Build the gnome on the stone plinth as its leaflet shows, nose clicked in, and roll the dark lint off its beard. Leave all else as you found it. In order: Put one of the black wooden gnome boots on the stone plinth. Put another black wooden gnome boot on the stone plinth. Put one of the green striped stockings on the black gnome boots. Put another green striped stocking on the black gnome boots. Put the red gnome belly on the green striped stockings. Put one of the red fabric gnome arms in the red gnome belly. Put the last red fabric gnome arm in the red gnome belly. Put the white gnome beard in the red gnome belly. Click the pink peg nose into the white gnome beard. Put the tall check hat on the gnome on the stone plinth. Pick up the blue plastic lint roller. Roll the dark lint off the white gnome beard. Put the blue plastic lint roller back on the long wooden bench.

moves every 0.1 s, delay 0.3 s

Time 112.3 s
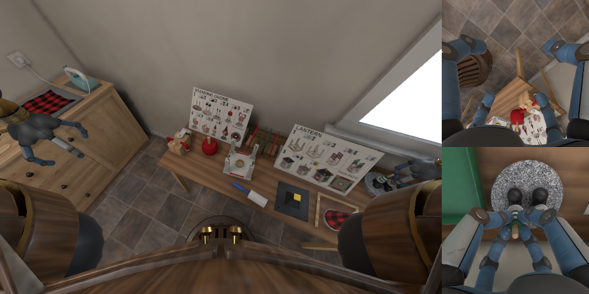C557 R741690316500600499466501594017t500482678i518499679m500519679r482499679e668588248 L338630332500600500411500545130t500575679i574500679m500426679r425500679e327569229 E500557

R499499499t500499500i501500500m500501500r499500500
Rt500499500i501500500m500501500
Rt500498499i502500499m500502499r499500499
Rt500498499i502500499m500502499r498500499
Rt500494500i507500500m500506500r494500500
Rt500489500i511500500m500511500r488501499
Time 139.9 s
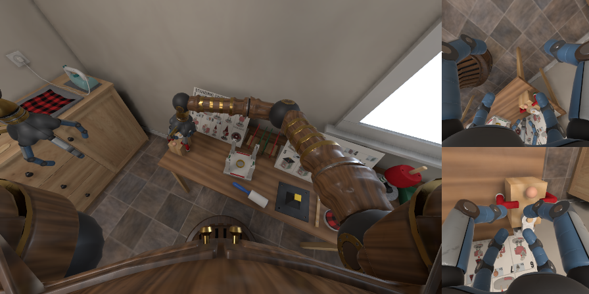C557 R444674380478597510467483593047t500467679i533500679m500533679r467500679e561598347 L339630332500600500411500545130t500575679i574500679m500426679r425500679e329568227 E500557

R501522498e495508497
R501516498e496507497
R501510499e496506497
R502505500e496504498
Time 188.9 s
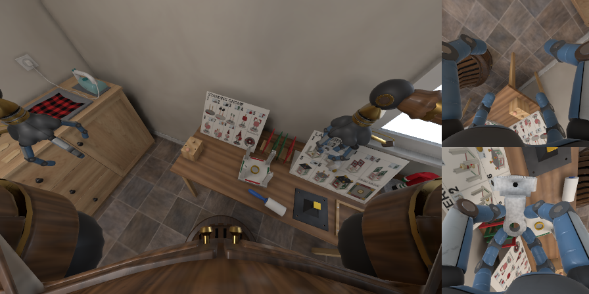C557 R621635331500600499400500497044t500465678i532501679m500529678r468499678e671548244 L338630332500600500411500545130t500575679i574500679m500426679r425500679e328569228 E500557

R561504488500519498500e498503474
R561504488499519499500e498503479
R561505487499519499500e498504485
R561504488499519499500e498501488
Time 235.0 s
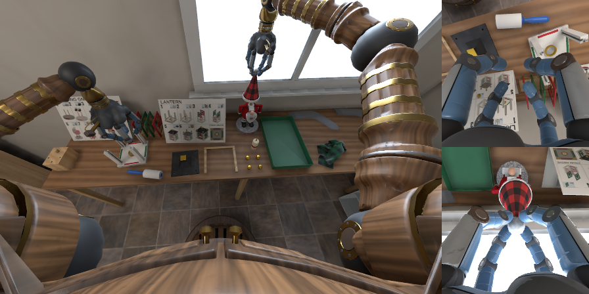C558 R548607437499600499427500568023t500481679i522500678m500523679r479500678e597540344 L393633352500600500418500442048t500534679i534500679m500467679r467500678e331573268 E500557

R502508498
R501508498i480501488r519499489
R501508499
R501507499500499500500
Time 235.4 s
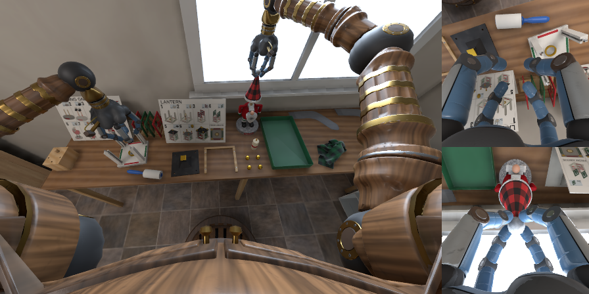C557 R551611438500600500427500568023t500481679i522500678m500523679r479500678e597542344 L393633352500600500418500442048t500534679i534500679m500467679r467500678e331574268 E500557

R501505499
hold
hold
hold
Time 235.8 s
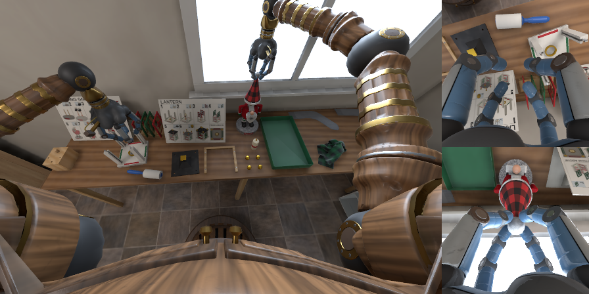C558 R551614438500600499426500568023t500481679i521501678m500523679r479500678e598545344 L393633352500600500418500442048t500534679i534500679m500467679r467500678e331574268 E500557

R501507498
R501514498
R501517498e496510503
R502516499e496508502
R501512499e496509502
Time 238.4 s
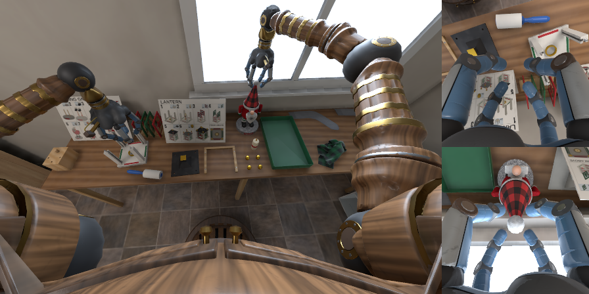C558 R551623438500600500426500568054t500463679i537501679m500537679r463500679e598549344 L393633350501600502418501442048t500534679i534500679m500466679r466500678e331574265 E500557

R529480470500494500500 L492531467512499498500e505527429
R538496463500493501500 L486541482511499498500e508516438
R541509459499493501500e550498471 L480546495508499499500e507506455
R538515461499493500500e544502473 L479545500506500499500e501481475
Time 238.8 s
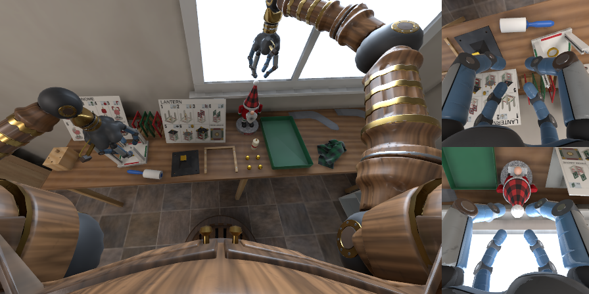C557 R554607435500600500425500566054t500463679i537501679m500537679r463500679e603540342 L395637335503598518419512442052t500536679i536500679m500465679r464500678e329582241 E500557

R532513467499494500500e535504476 L480539501505500499500e496461491
R528512469499495501500e531505477 L480536500505499500500e495465497
R532513465499494501500e533505472 L478540501506499499500e498477499
R538514458499492500500e537506466 L476546501507499499500e499491500
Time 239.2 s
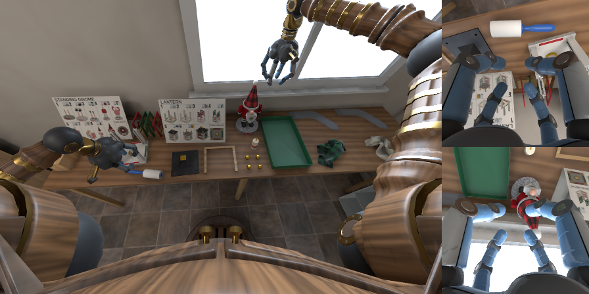C557 R569608419500600501419500558054t500463679i537501679m500537679r463500679e624538329 L386656332505595531420522444052t500536679i536500679m500465679r464500678e331583220 E500557

R542515455499492500500e538507462 L477546500506499499500e499502501
R543515455499492500500e536508459 L479541500506500500500e501508501
R542515456499492500500e533508458 L483531501504500500500e500509502
R541516456499492500500e530508456 L489521500503499500500e501509502
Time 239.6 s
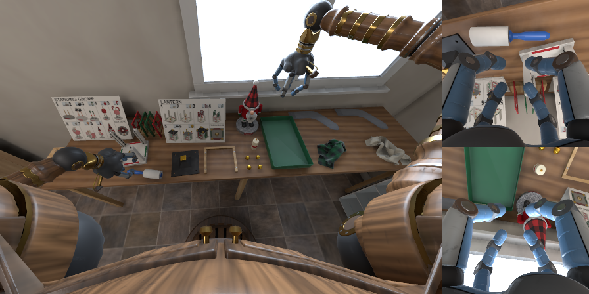C557 R583614403500600501413500550054t500463679i537501679m500537679r463500679e641539315 L377675333506592539421528445052t500536679i536500679m500465679r464500678e330573217 E500557

R541516456499493500500e527508455 L494511500
R541515456499493500500e524507454
R539514459499493500500e520506456
R534512464499493500500
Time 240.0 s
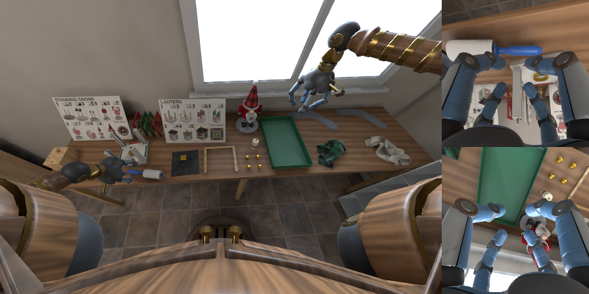C557 R601621384500600501408500538054t500463679i537501679m500537679r463500679e656542295 L370689333507589545422532447052t500536679i536500679m500465679r464500678e330576217 E500557

R525510472499495500500
R517507481500497500500
R509503490
R503500496
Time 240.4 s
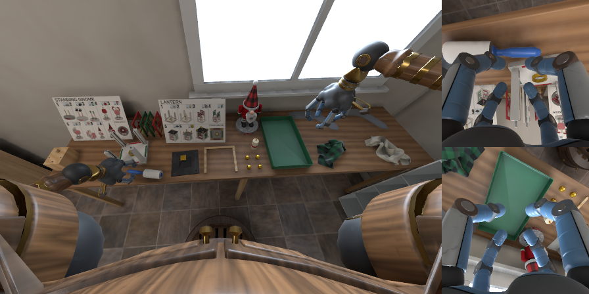C557 R618627367500600501404500528054t500463679i537501679m500537679r463500679e665545274 L369690334506589545422532447052t500536679i536500679m500465679r464500678e330577218 E500557

hold
L500500499
hold
hold
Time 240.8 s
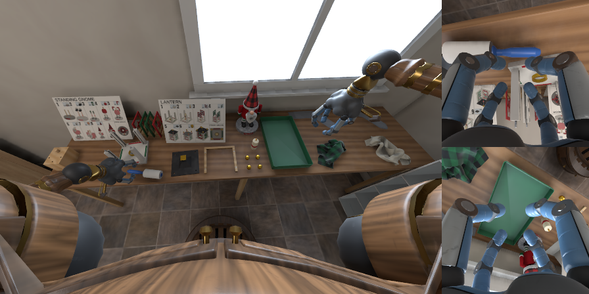C557 R623630362500600501403500525054t500463679i537501679m500537679r463500679e667547268 L369690334506589545422532447052t500536679i536500679m500465679r464500678e330577218 E500557

hold
L499500499
hold
hold
L500506501e498499510
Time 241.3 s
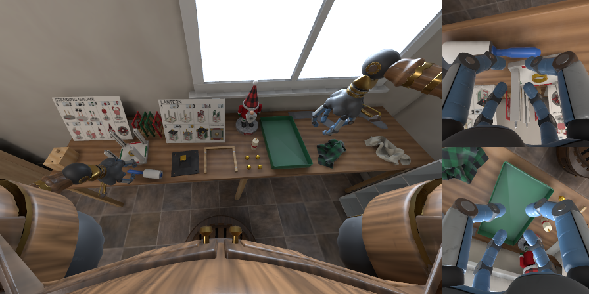C557 R623630362500600501403500526054t500463679i537501679m500537679r463500679e667547268 L369690334506589545422532447052t500536679i536500679m500465679r464500678e330577218 E500557

L500514504e496499518
L500523506e498510517
L500528507
L501526506
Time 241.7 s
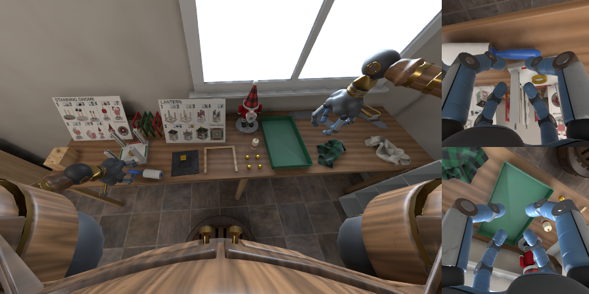C557 R623629362500600501403500526054t500463679i537501679m500537679r463500679e667547268 L369693335506589545422532447052t500536679i536500679m500465679r464500678e330577219 E500557

L501522504
L501516502
L501511502
L500506501
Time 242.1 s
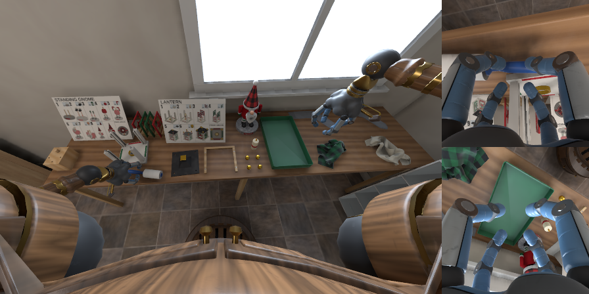C557 R623629362500600501403500526054t500463679i537501679m500537679r463500679e667547268 L369704337506589545422532447052t500536679i536500679m500465679r464500678e330583225 E500557

hold
L500499499
Lt500497500i498500500m500502500r502500500
Lt500495500i495500500m500504500r504500500
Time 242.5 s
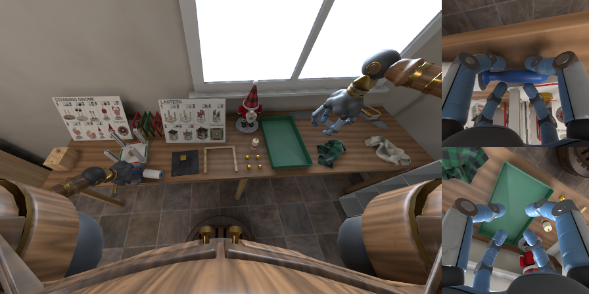C557 R623629362500600501403500526054t500463679i537501679m500537679r463500679e667547268 L369709338506589545422532447052t500536679i536500679m500465679r464500678e331588227 E500557

Lt500494500m500504500
Lt500495500i495500500m500505500r504500500
Lt500495500i495500500m500505500r504500500
Lt500495500i495500500m500505500r504500500
Lt500494500i495500500m500505500r505500500
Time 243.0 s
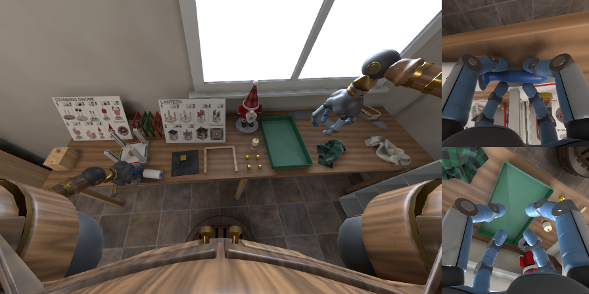C557 R623629362500600501403500526054t500463679i537501679m500537679r463500679e667547268 L369709338506589545422532447043t500530679i532500679m500468679r467500678e331589227 E500557

Lt500500499i495500500m500500499r499500500
Li495500500m500500499
Li495500500r500500499
Lt500494498i494500497m500507497r508500497
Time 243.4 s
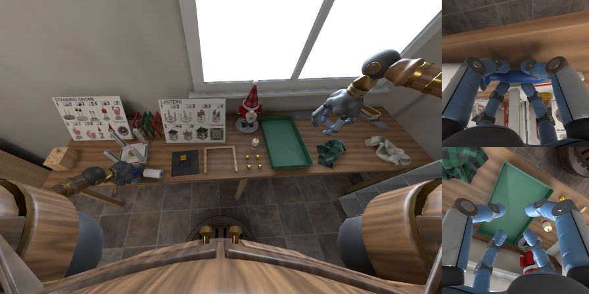C557 R623629362500600501403500526054t500463679i537501679m500537679r463500679e667547268 L369709338506589545422532447035t500526680i526500679m500471680r470500680e331588226 E500557

Lt500487495i486500491m500517493r517500493
Lt500486494i482500489m500520491r520501491
Li483499490m501518491
Li486495492m502515492r516506492
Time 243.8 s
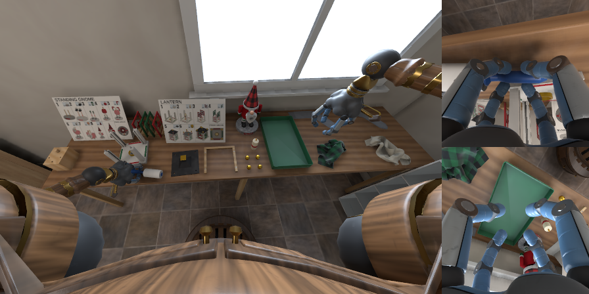C557 R623629362500600501403500526054t500463679i537501679m500537679r463500679e667547268 L369709338506589545422532447033t500525678i523501679m499472678r471499678e331589226 E500557

Lt500488494i485493491m503517491r516508492
Li485492491r516509492
hold
Li485491492m504517491r516510492
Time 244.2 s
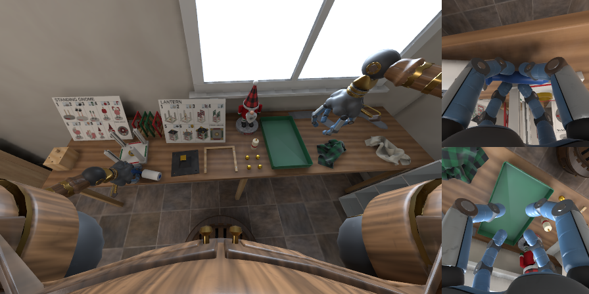C557 R623629362500600501403500526054t500463679i537501679m500537679r463500679e667547268 L369709338506589545422532447026t500522677i519504677m498476677r475495677e331589226 E500557

hold
Li485490492r516512492
hold
hold
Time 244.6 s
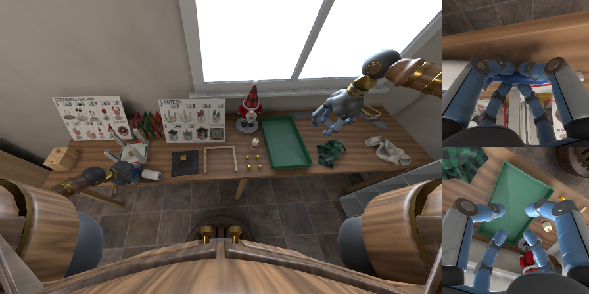C557 R623629362500600501403500526054t500463679i537501679m500537679r463500679e667547268 L369709338506589545422532447026t500522677i519504677m498476677r475495677e331589226 E500557

Lt500488493i485489491m505517490r516513491
L500498499t500486492i483488490m506519489r519514490
L500490497
L499480494i483487490r519515490
L499471492
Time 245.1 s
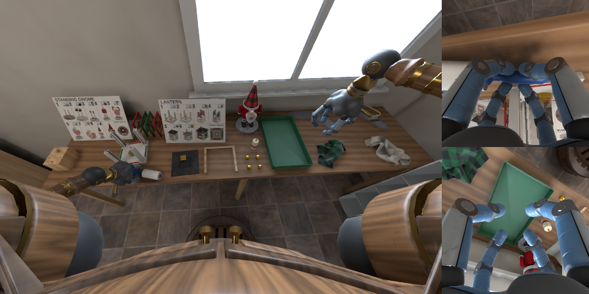C557 R623629362500600501403500526054t500463679i537501679m500537679r463500679e667547268 L369709338506589545422532447026t500522677i519503677m498476677r475496677e331589226 E500557

L500466492t500485492i482487489m507521488r520516489
L500462494t500484491i481486488m507522487r521516488
L500458496r521517487
L500450498m508522487
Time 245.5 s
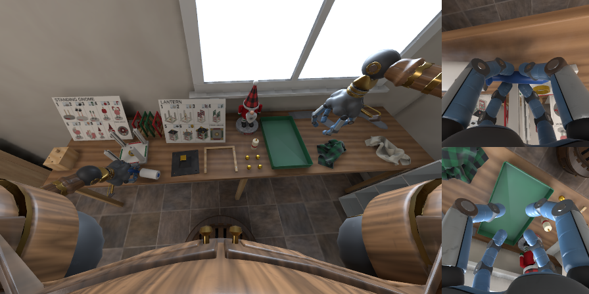C557 R623629362500600501403500526054t500463679i537501679m500537679r463500679e667547268 L369701337505589545422532447026t500522677i519503677m498476677r475496677e330582224 E500557

L501442500i481485488
L506440501
L513442504501500500500e503449506
L527451511502500501500e502459521
